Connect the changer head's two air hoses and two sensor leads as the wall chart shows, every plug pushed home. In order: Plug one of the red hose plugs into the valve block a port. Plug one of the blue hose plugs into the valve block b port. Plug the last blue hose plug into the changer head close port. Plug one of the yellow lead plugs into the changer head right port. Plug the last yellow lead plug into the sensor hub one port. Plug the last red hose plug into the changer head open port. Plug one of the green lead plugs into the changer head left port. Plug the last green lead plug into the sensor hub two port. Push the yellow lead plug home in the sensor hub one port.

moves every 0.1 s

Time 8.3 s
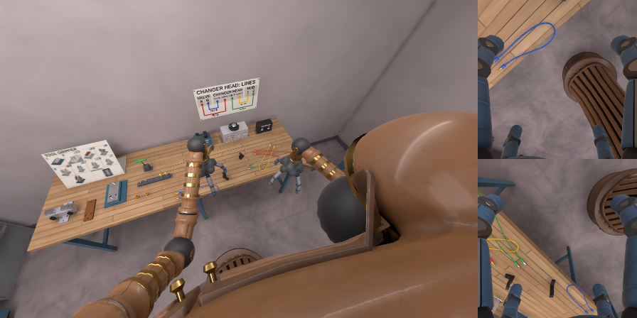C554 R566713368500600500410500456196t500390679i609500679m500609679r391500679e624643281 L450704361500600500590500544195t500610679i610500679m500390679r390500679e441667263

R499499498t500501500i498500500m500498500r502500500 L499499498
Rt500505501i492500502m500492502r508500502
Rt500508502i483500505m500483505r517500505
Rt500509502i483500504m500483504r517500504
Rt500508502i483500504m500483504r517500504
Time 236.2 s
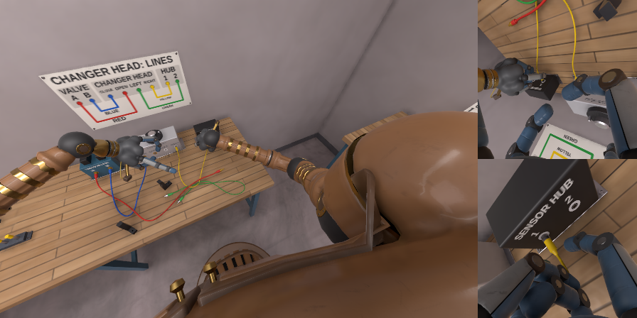C554 R444690418471574560532567433000t500527636i528500678m500476592r471501679e562649340 L400651363539579548450562439025t500522663i646500658m500477663r355500659e329593234

hold
R503487494t500507486 L507501500499504501500t500499500m500501500
R506474489 L513502501498508502500
R510464486 L517503503497512503500
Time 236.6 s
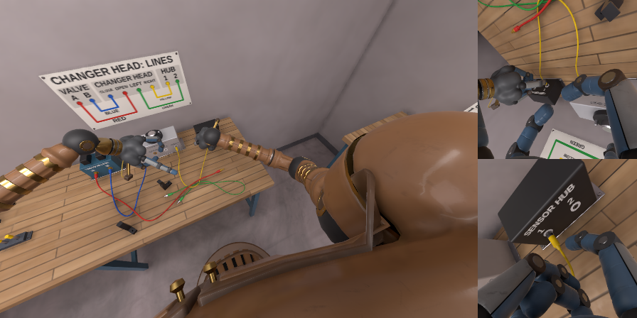C554 R446683415471574560532567433000t500528637i530500679m500476592r471501679e564649341 L403652363541580543444559442024t500522663i646500658m500478663r355500659e330593237

R516458486e509494505 L521504504496515504500
R527459490498500500500t500507485r500499500e516493503 L523505503496516505500
R537465496497500499500e523491502 L523505503497517505500
R545472503496500499500e529490499 L523505503497517505500
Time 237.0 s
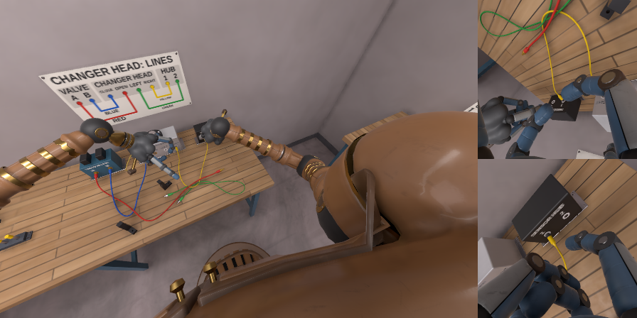C554 R458666411471576558533565432000t500528637i530500679m500476591r471500679e572646341 L413655364545585527427552456024t500521663i646500658m500478663r355500659e333590251

R549479507495500499500e532491496 L523505504497516506500
R551483510495500499500 L523505504498516506500
R552485511495500499500t500507486 L523505503498517505500
R552486511495500500500t500507487 L522505502498517506500e517492535
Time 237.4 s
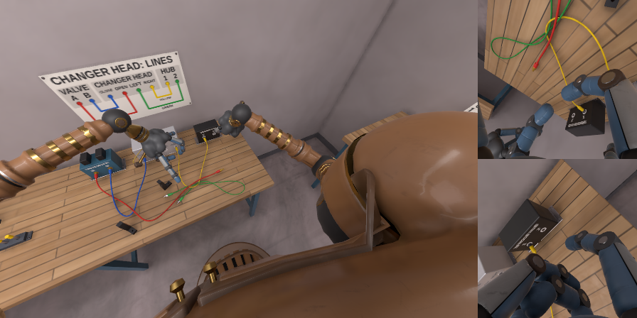C554 R481660416472580553533560427000t500528637i530500679m500477592r471500679e587643338 L422658365542590512414544475024t500521663i646500658m500478663r355500659e338587265

R551486510496500500500 L522505503499516506500e518490535
R551485510496500499500 L522504503499516506500
R550485510495500499500t500506485 L522505502499516506500
R550486510495500499500 L522505503500516506500
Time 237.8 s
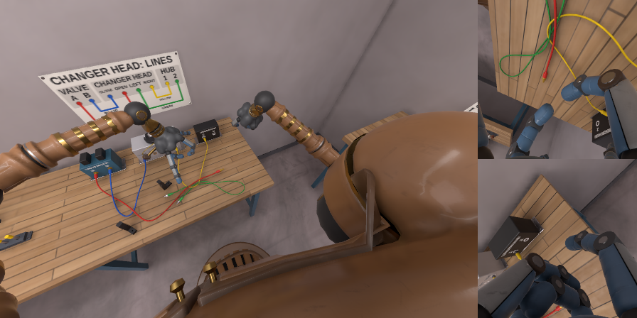C554 R503654420472583548533555424000t500528637i530500679m500476591r471500679e600638333 L432660366536593501407536498024t500521663i646500658m500478663r355500659e346583279

R550487510495500499500 L522505503500517506500
R550486510495500499500 L521505502501517506500
R548486509496500499500 L521505502501516506500e523492527
R543487508497500500500t500507486 L521505502502516506500
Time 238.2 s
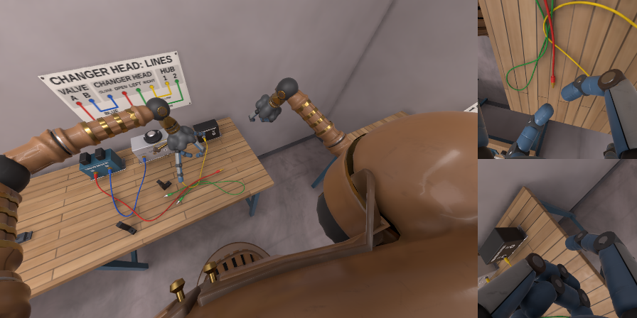C554 R525648425472586542534550420000t500527636i530500679m500476592r471500679e611631329 L441663368526596493407527523024t500521663i646500658m500478663r355500659e355581291

R537488507497500500500 L522505502502516506500
R528491505497500499500 L521506502502516505500
R519493503498500499500 L521507503503517505500
R510496501 L521509502503517505500e526497521
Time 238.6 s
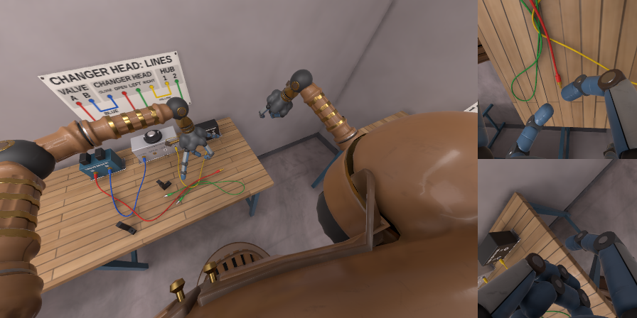C554 R536645427473588539534547419000t500528637i530500679m500476592r471500679e617627327 L451666369516598491414519548024t500521663i646500658m500478663r355500659e365580301

R503498499 L522509502503516505500
R500499498500500500500 L522511502504516505500
L522512501505516505500
L521513502505516504500
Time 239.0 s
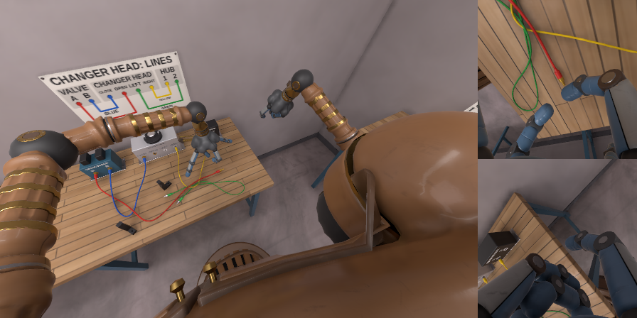C554 R536645427473588539535547419000t500528636i530500679m500476592r471500679e617627327 L460672371507600494428509569024t500521663i646500658m500478663r355500659e376580308

Rt500507486 L520513502505516504500
Rt500507487 L518512501504514503500e520501511
L516510501504512503500
L512508500503510502500
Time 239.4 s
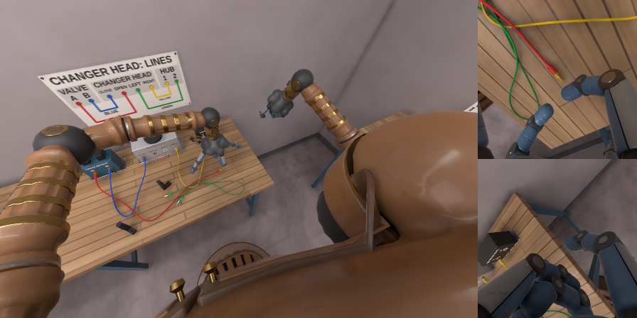C554 R536645427473588539535547419000t500528637i530500679m500476592r471500679e617626327 L468677372501600498444502583024t500521663i646500658m500478663r355500659e385580313

Rt500506485 L509505499503507501500
L504502499
hold
hold
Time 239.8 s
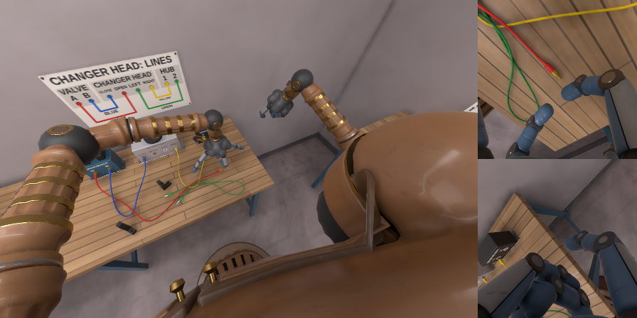C554 R536645427473588539535547419000t500527636i530500679m500476592r471500679e617626327 L469679373500600500448500585024t500521663i646500658m500478663r355500659e387580314

hold
Rt500507486
hold
R499499498
R498499498 L498499498
hold
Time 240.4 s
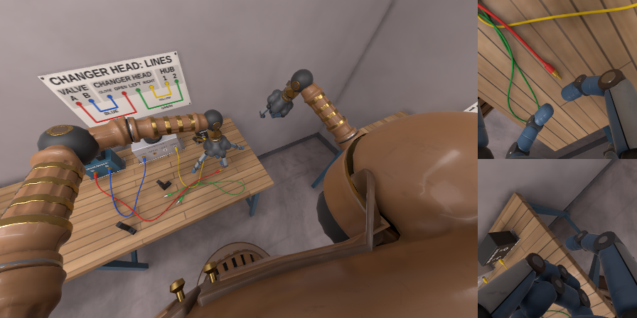C554 R536645427473588539535547419000t500528637i530500679m500476592r471500679e617627327 L469679373500600500448500585024t500521663i646500658m500478663r355500659e386580314

hold
hold
hold
L498510497500501500500
Rt500507486 L495522495
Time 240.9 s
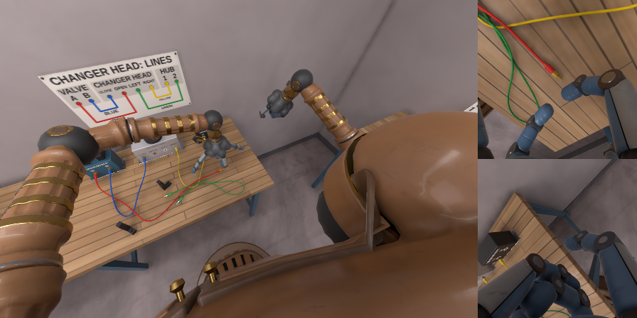C554 R536645427473588539535547419000t500528636i530500679m500476592r471500679e616627327 L469680372500600500448500586024t500521663i646500658m500478663r355500659e386582314

Rt500507487 L493531495e502516498
L493535495e503518498
L496534496e505520498
Rt500506485 L498530497e505518498
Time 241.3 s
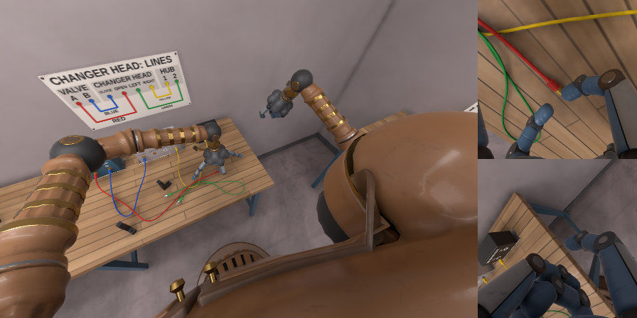C554 R536645427473588539535547419000t500528637i530500679m500476592r471500679e617627327 L466696371500600500449500586024t500521663i646500658m500478663r355500659e387590313

L498523498
L499517498
L499508498501501500500
hold
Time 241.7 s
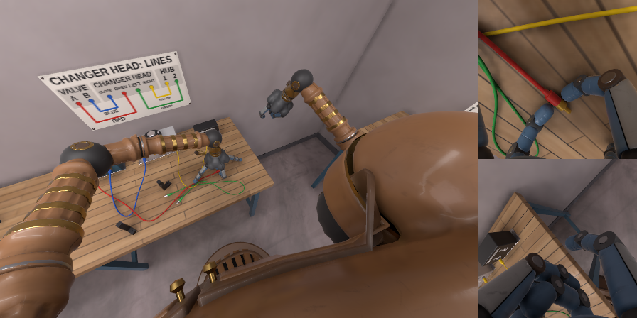C554 R536645427473588539535547419000t500527636i530500679m500476592r471500679e617627327 L466704370500600500449500586024t500521663i646500657m500478663r355500659e388594312

Rt500507486
L500500499
Lt500497500m500503500r499500499
Lt500495500m500505500
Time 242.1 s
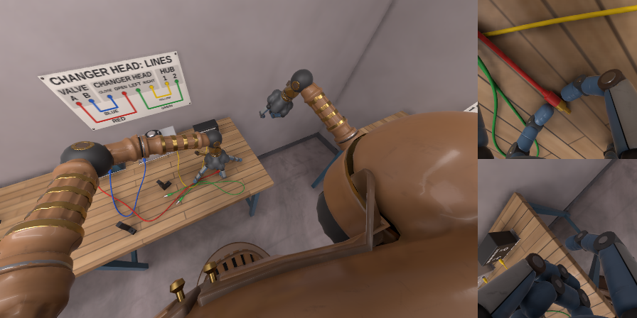C554 R536645427473588539535547419000t500528637i530500679m500476592r471500679e616627327 L466704371500600500449500586022t500521663i647500657m500479663r355500659e389594312

Lt500495500m500505500
Lt500495500m500505500r498500498
Lt500495500m500505500
Lt500499499m500501499
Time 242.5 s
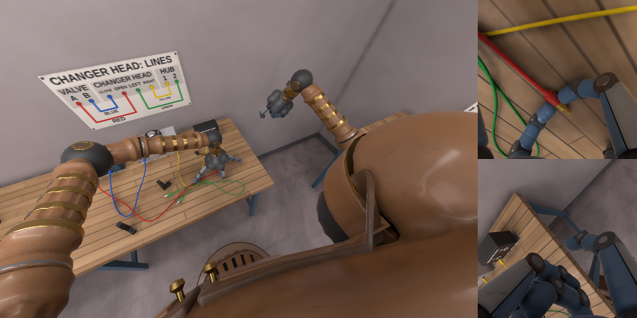C554 R536645427473588539535547419000t500528637i530500679m500476591r471500679e616627327 L466704371500600500449500586011t500515663i647500657m500484664r356500660e389594312

Lt500493495i496500504m500512492r500500499
Rt500507486 Lt500486489i493500506m500521483r503500502
Rt500507487 Lt500482486m500527477r506500505
Li493500506r506500505
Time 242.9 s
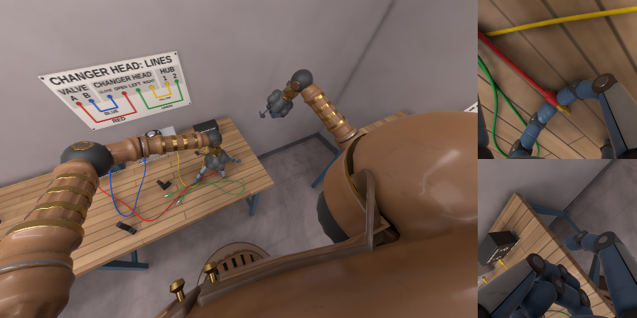C554 R536645427473588539535547419000t500528637i530500679m500476592r471500679e616627327 L466704371500600500449500586008t500513662i645500658m500485662r362500665e388594312

Li492500506r506500504
Rt500506485 Lr506500504
L499498499i492500506r506500504
L499488499r508500505
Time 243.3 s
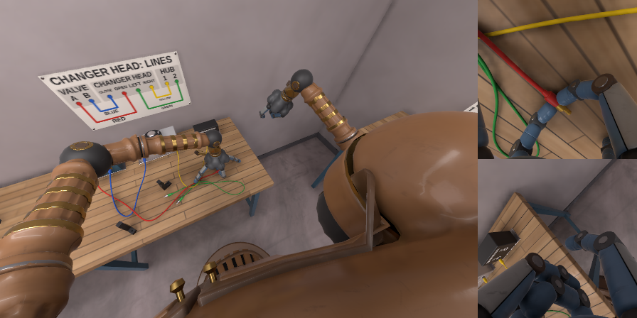C554 R536645427473588539535547419000t500528636i530500679m500476591r471500679e616627327 L466703371500600500449500586007t500512662i643500660m500485662r366500667e388594312

L500476499i492500506r508500505
L500463498i492500506r508500505e494479502
Rt500507486 L499453499i492500505r507500504e494473503
Rt500507487 L498449499499498500500i492500505e494474502
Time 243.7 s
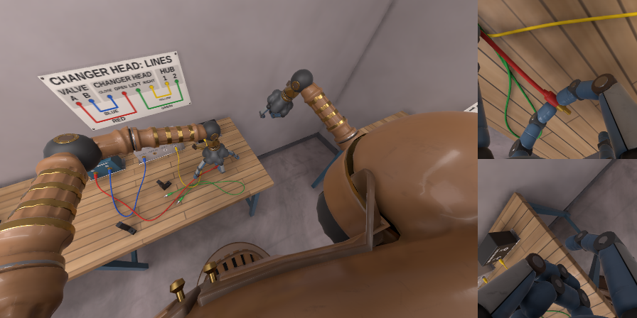C554 R536645427473588539535547419000t500527636i530500679m500476592r471500679e617627327 L466688371500600501449499586007t500512662i633500667m500485662r376500674e385585312

L496451499497496499500i492500505r503500502e493477500
Rt500507486 L490459499495491497500i492500505r503500501e490483497
Rt500507485 L485468500494487496500i492500504r502500501
L483481500493485495500i492500504
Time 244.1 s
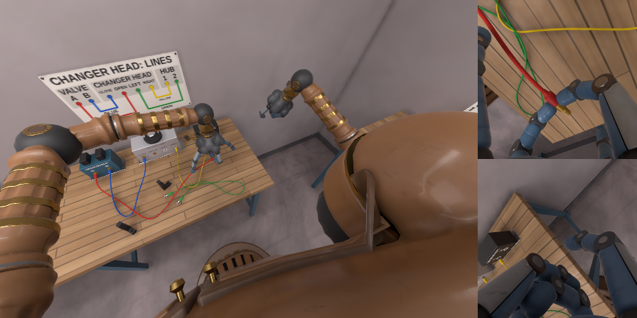C554 R536645427473588539535547419000t500528637i530500679m500476591r471500679e616627327 L462670370504600496439506579007t500512662i623500673m500485662r380500676e379577310

L482492500493484494500i493500504r502500501
L482498500494485494500
R498499497 L483499499494485494500
R490499491500500502500t500506486 L483498499495484493500e486509489
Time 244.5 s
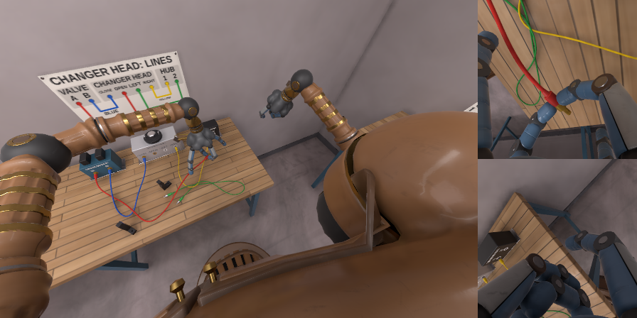C554 R536645427473588539535547419000t500528636i530500679m500477592r471500679e617627327 L455668371515598488423519561007t500512662i616500677m500485662r382500676e372581305

R480500485500500504500t500506487 L482498499495484493500e484507487
R471501478499500506500 L482499499496485493500
R465502474499500508500t500507486 L483499499497485493500
R462502472499501509500t500507485 L483498499497485492500
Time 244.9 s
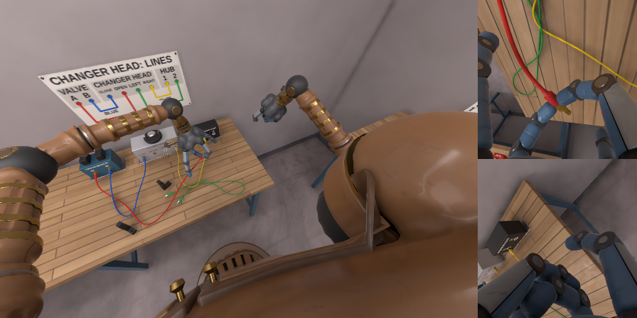C554 R524646418465585538530549418000t500528637i530500679m500476592r471500679e613633324 L448667371529595487413531539007t500512662i616500677m500485662r382500677e364584298

R461502471499501509500 L482498499497485492500
R460502471499500509500t500506485 L482499499497485492500
R460503471499500509500 L483499499498485492500e484512480
R460503471499501509500e476525489 L483499499499484492500e483512478
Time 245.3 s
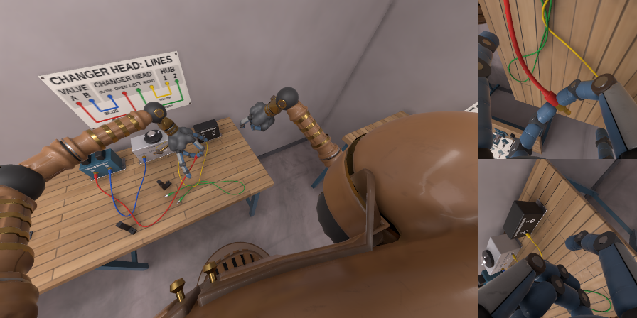C554 R506647406454580538522551417000t500528636i530500679m500476592r471500679e605644320 L441667371543590492411543516007t500512662i616500677m500485662r382500677e356590289

R460503470498501509500t500507486e475525489 L483498498499484492500e483514476
R460503470498501509500e475523488 L483499498500485491500e484516474
R460502471499501509500e475523486 L483498499501485491500
R460502471499500509500e474523485 L483498499501485492500
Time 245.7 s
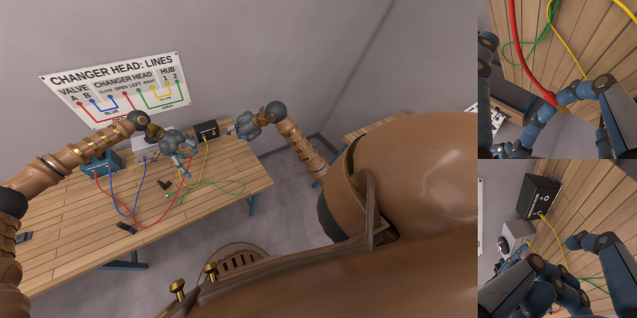C554 R488649393444574537513552415000t500528637i530500679m500476592r471500679e594655313 L434667372555584504416555495007t500512662i616500677m500486662r382500677e348596277

R460503471499501509500 L483499498501485492500
R460503471499501509500 L483499499501485491500
R460503470499501509500 L483498499502485492500
R461503471498502509500t500506485 L485499499502486493500
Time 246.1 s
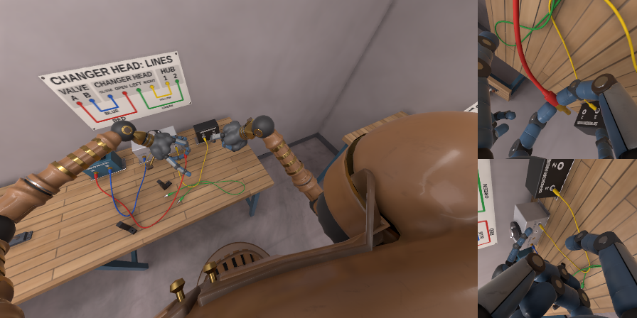C554 R469650381435566536504551414000t500528637i530500679m500476591r471500679e582665304 L427666373562576519427565477007t500512662i616500677m501486662r382500677e342604263

R461503471498502509500e469519475 L488499498502489494500e494511477
R462504471499501508500t500507486e470517473 L492499499502491496500
R463503472499502508500t500507487e475513475 L494499499502493497500
R467502475499502507500e482509481 L497499499
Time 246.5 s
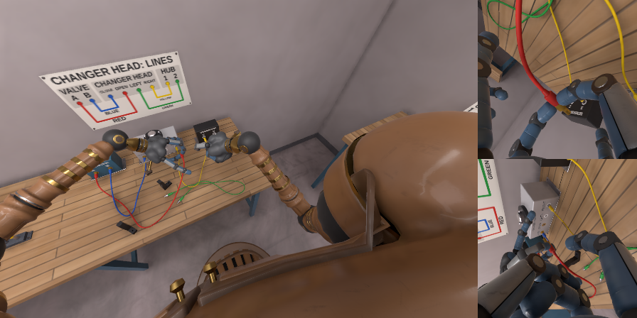C554 R452651369428558537495549413000t500528637i530500679m500476592r471500679e570672293 L423666373564571530436570469007t500512662i616500677m501486662r382500677e340608255

R472502479499501506500t500507486e488506487
R479502484499501505500t500506485e493504492
R486502488499500504500e496502495
R493500493
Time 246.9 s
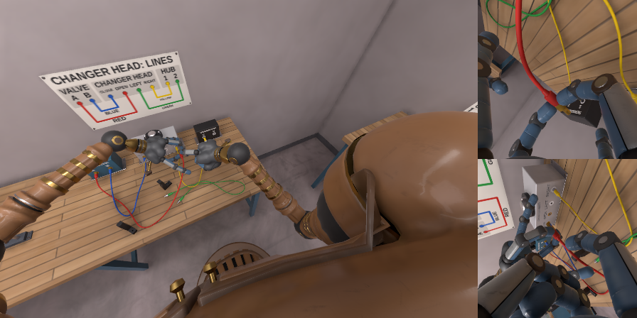C554 R441652361424553537490547412000t500528636i530500679m500476591r471500679e567674289 L422665373564571531436571469007t500512662i616500677m501486662r382500677e340608254

R499499497500500501500
hold
Rt500507486m500501512
R501500499
hold
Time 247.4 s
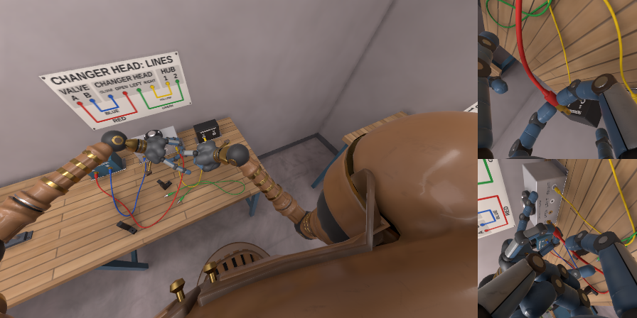C554 R440652361424553537490547412000t500528637i530500679m500476592r471500679e567674289 L422665373564571531436571469007t500512662i616500677m501486662r382500677e340608254

L502500499
L502500500
hold
hold
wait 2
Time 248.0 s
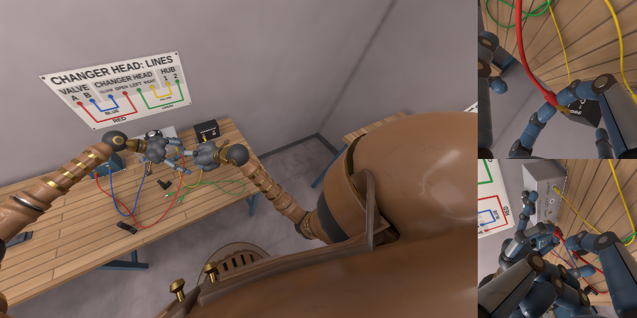C554 R441652361424553537490547412000t500528636i530500679m500476592r471500679e567674289 L422666373564571531436571469007t500512662i616500677m501486662r382500677e340608255

R494505502t500507486
R486511506502501501500t500507487
R480515508e483504494
R478516510502501501500t500507486e477505491
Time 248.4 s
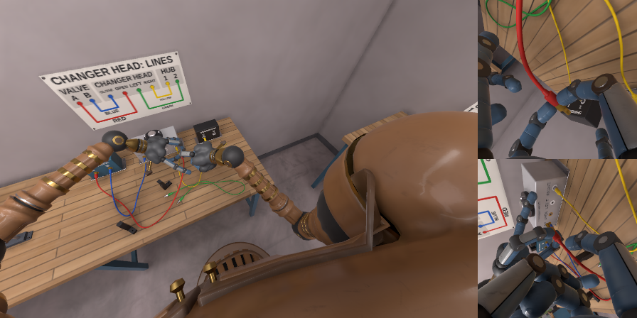C554 R435657364424552539489548413000t500528637i530500679m500476592r471500679e563675288 L422666373564571531436571469007t500512662i616500677m501486662r382500677e340608255

R478515509502501501500t500506485e476505491
R481513508502501501500e476505490 Lm498525478r501500500
R485510507
R490507505
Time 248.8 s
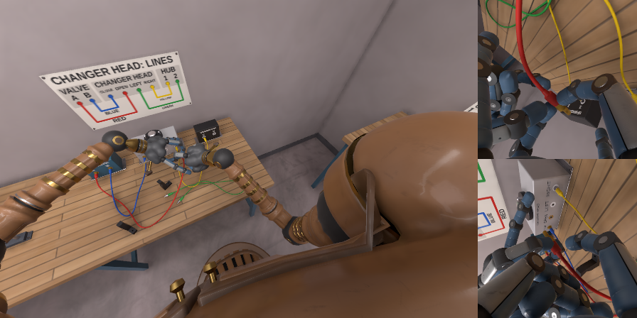C554 R426663368423550540488550414000t500527636i530500679m500476591r471500679e553677284 L423666373564571531436571469007t500512662i616500677m500486662r383500677e340608255

R496503503 Lr501500500
Rt500507486
hold
hold
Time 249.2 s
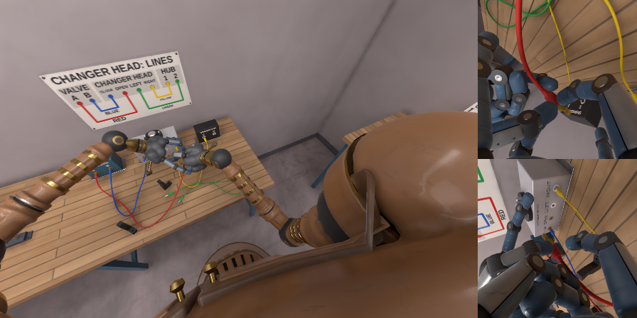C554 R424664369423550541488550414000t500528636i530500679m500476592r471500679e551677283 L423666373564571531436571469007t500512662i616500677m500486662r384500677e340608255

hold
R501500499
R502500500
R502500500
hold
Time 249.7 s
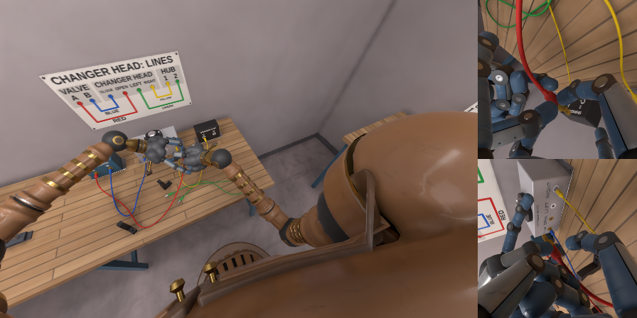C554 R424664369423550541487550414000t500528636i530500679m500476592r471500679e551677283 L423666373564571531436571469007t500512662i616500677m500486662r384500677e340608255

hold
Rt500507486
Rt500507487
hold
Rt500507486
Rt500506485
Ri493500500r507500500
hold
Ri493500500r507500500
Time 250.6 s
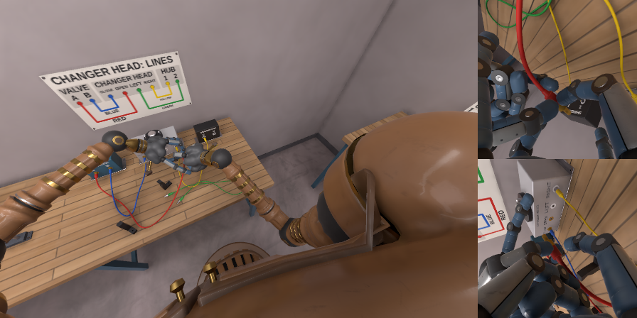C554 R424664369423550541487550414000t500527636i526500679m500476591r475500679e551677283 L423666373564571531436571469007t500512662i616500677m500486662r384500677e340608255

Ri493500500r507500500
Rt500507486i493500500r507500500
Ri493500499r507500499
Ri493500499r507500499 Lm500525479
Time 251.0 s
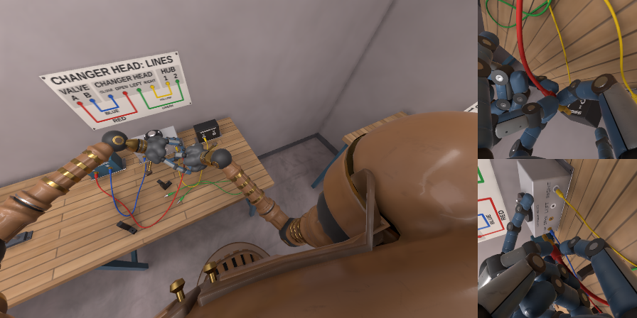C554 R424664369423550541487550415000t500528636i518500679m500476592r483500679e551677283 L423666373564571531436571469007t500512662i616500677m500486662r384500677e340608255

Ri492500499r508500499
hold
Ri492499498r508501498 L502499499
Ri489499496r510501496
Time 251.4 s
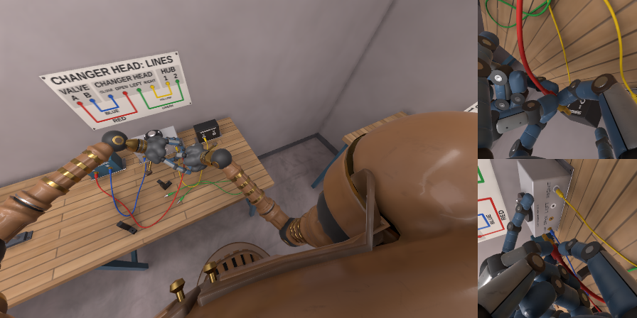C554 R424664369423550541487550415000t500528637i515500681m500476591r485500681e551677283 L422666373564571531436571469007t500512662i616500677m500486662r384500677e340608255

hold
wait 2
Lt500487489m500521483
Lt500495496m500509494
Lt500501500m500501500
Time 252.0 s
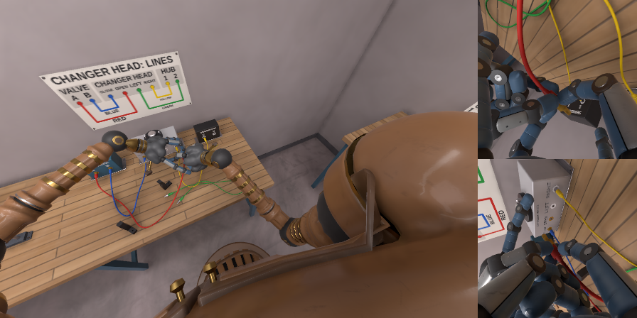C554 R425664369423550541487550415000t500528637i515501681m500476592r485500681e551677283 L422666373564571531436571469008t500513662i616500677m500485663r384500677e340608255

Lt500501500m500499500
Lt500501499m500498499
Lt500501499m500498499
Lt500505499i504500498m500495499r496500498
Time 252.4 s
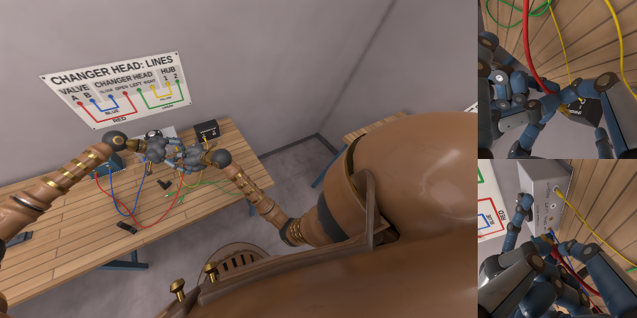C554 R424664369423550541487550415000t500528636i515500682m500476592r485500681e551677283 L423666373564571531436571469013t500516662i616500677m500483662r384500677e340608255

Lt500508500i516500491m500493500r485500492
Lt500507501i517500490m500495501r480500488
Lt500503501i516500490r480500488
Li514500490r485500489
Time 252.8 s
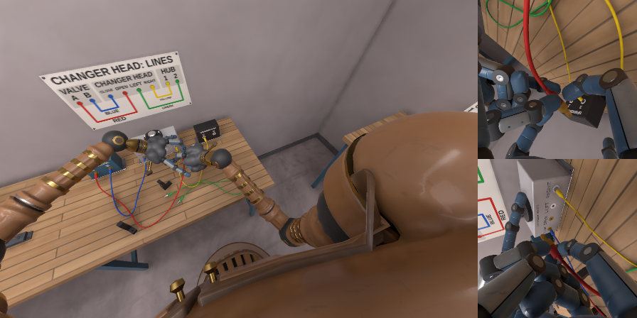C554 R424664369423550541487550415000t500528637i515500682m500476592r485500681e551677283 L423666373564571531436571469026t500523662i635500666m500477663r361500664e340608255

Li512500491r491500493
L500498499i508500493r496500496
L494492496i505500496
L486484492
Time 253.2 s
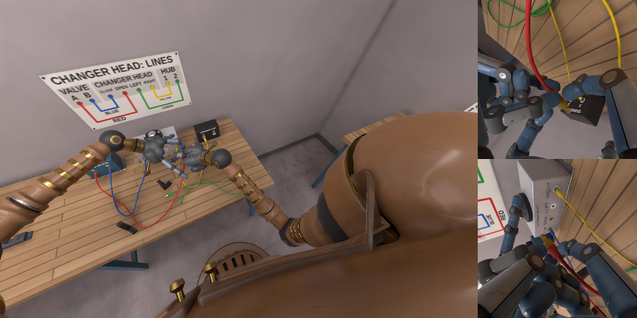C554 R424664369423550541487550414000t500528636i515500682m500476591r485500681e551677283 L420663372564571531436571469026t500523663i646500658m500477663r359500662e340608253

L475480486500498500500
L466481482500497501500e487489475
L460486480499496501500e487489471
L459491479499495501500e489492470
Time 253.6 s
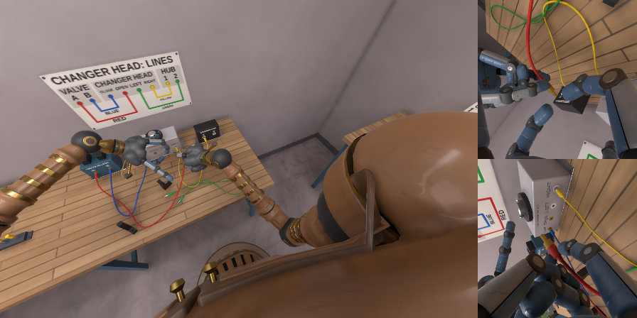C554 R424664369423550541487550415000t500528637i515500682m500476592r485500681e551677283 L404657365561572534438570465026t500523663i646500657m500477663r359500662e334603242

R495499497501500498500 L463494481499495501500e492495473
R488498495502500496500 L470496484499496501500e495497479
R484497492502500495500e440500463 L473497486499496501500e496496482
R480496490502500493500e435496463 L473498486499496501500e496495482
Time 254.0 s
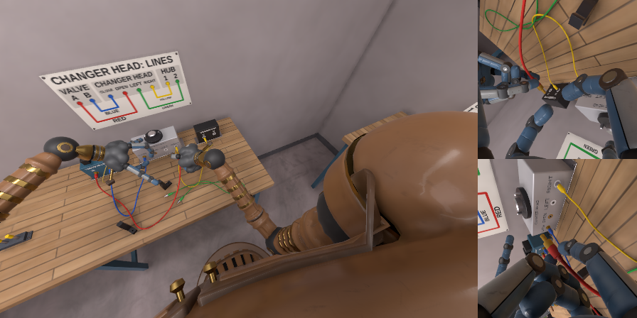C554 R419663367426553541491553416000t500528637i515500682m500476592r485500681e536678274 L390655358557573538439569460026t500523663i646500657m500477663r359500662e331601230

R474494490503500491500e431490467 L471497485499496502500
R469493489504500490500 L470497484499495502500
R463493486505501488500 L466496482499495501500
R458493485505501486500 L462496480499495501500e498496475
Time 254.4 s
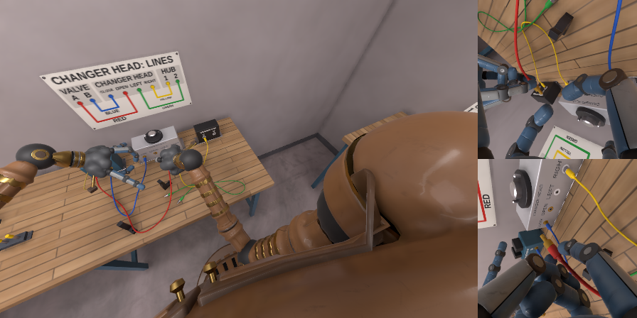C554 R404661362436562545501559419000t500528636i515500682m500476592r485500681e509672261 L375654350553574541441567455026t500523663i646500657m500477663r359500662e330599219

R457494490506501485500 L459496479498494502500e497491475
R459498495506501484500 L457496478498493502500e498492476
R465503505507501484500e448469491 L458496479499493502500e500495476
R471508514508500484500e454469494 L458495479499494502500e500495478
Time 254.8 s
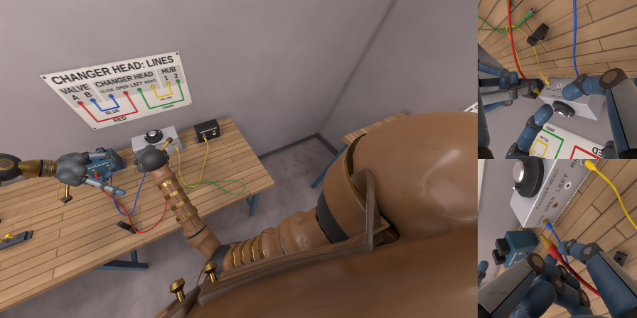C554 R387663363452571551516564425000t500528637i515500682m500476592r485501681e484659256 L355653341547576545445565447026t500523663i646500657m500477663r359500662e329596207

R478515522508500484500e461471501 L458495478498494501500e501494480
R485522530508501485500e465472504 L459496479498494501500e501494482
R489530531507501487500e475479509 L463496481499494502500e501495485
R490535526506500490500e484487512 L468496483499495502500e501496488
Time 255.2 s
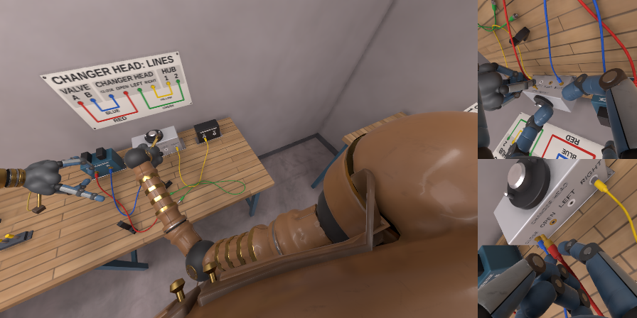C554 R380674376469575559530566431000t500528636i515500682m500476592r485500681e470648258 L337652332541578547449563441026t500523663i646500657m500477663r359500662e330593198

R494536518504500495500e489491507 L476497487499496501500e500497493
R498535510e496497504 L482498490499497501500
R499529505501500500500 L490498494
R501522503 L498498497
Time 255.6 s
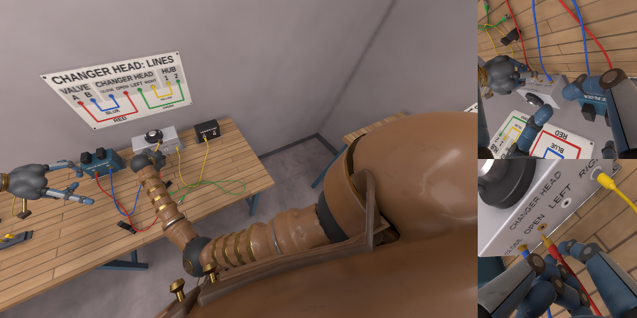C554 R378688381471575560532567433000t500528637i515500682m500476592r485500681e468646260 L329651329539579548450562439026t500523663i646500657m500477663r359500662e330592195

R501513501
hold
hold
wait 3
R502499500
